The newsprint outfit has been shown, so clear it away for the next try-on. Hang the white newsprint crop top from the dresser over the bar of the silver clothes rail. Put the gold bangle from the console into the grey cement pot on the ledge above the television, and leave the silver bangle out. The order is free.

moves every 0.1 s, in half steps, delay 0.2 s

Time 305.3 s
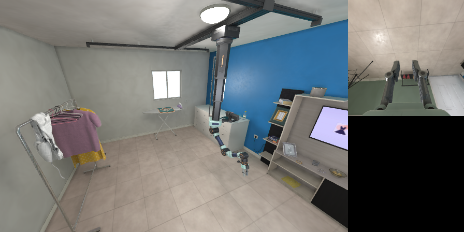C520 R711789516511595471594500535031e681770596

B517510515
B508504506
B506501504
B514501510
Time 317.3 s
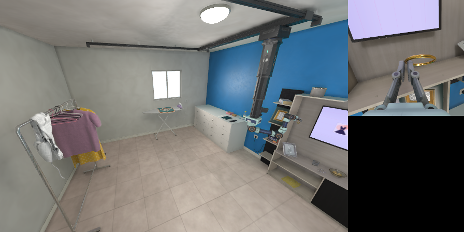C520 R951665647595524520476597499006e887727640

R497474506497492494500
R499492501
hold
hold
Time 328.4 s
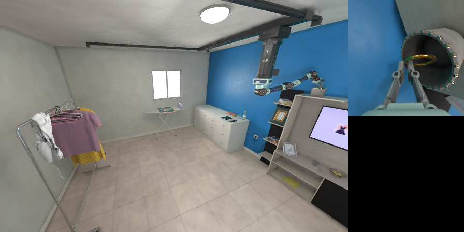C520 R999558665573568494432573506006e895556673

R503532500500500503500
R503526500500500503500
R501518501
hold
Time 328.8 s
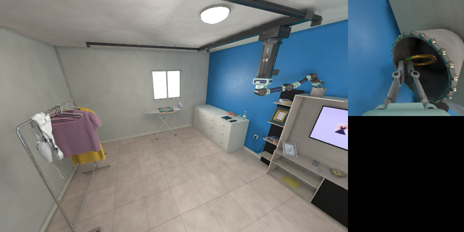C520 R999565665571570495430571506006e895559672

hold
hold
R500498500500500500514
hold
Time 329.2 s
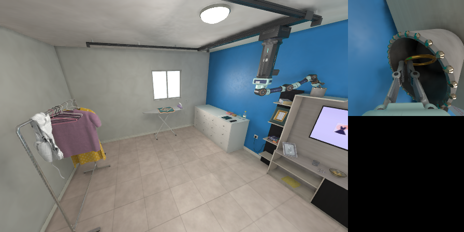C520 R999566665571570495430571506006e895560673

hold
hold
hold
hold
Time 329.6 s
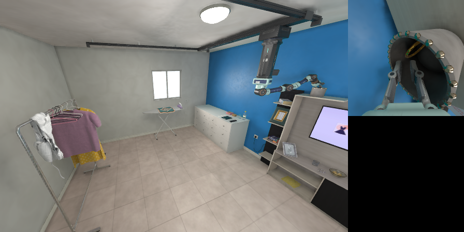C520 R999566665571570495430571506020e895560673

hold
hold
R499498499
R494484500499500499500
R489468500498500496500
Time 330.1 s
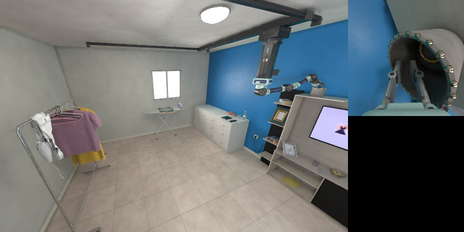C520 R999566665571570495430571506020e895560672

R486458501
R485454502500500497500
R482454502500500494500
R479456502498500493540
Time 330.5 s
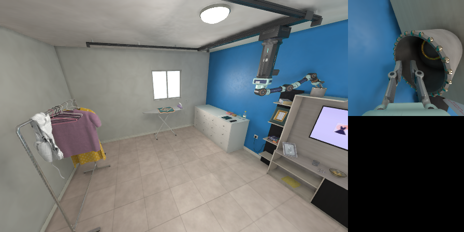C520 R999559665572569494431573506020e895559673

R468458503500500492540
R453454503500500489540
R436452504498500485540
R424450506498500482530
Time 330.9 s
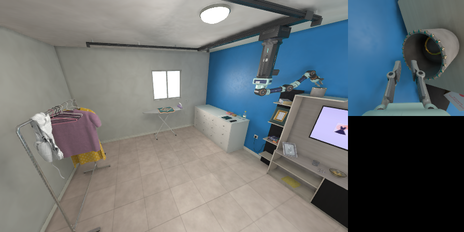C520 R995548666577564494436577505035e896566673

R422452507499500480500
R431456507498500482500
R446466505498500487500
R465476503500500492500
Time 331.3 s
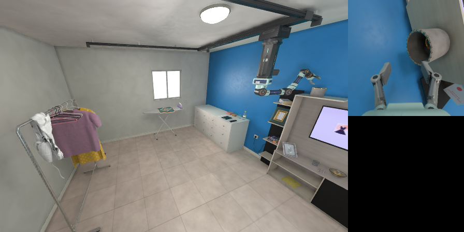C520 R979537667585552493449586504072e896577673

R483490501
R494498500
hold
hold
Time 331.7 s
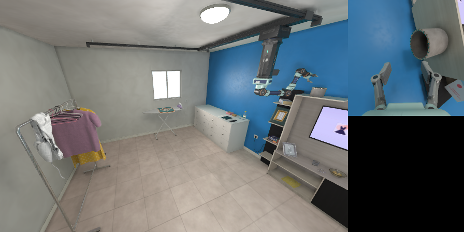C520 R972533668588547493454588504072e896578673

hold
hold
hold
hold
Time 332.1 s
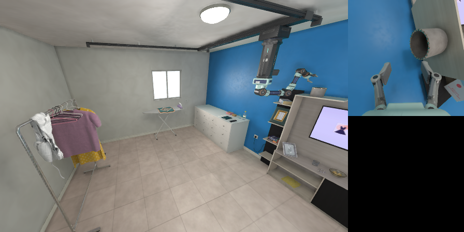C520 R972533668588547493453588504072e896578673

hold
hold
hold
hold
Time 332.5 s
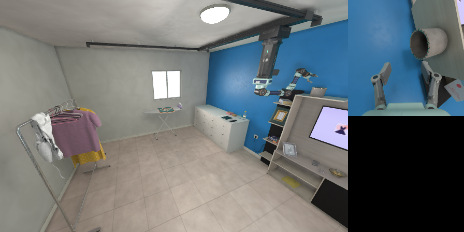C520 R972533668588547493453588504072e896578673

done
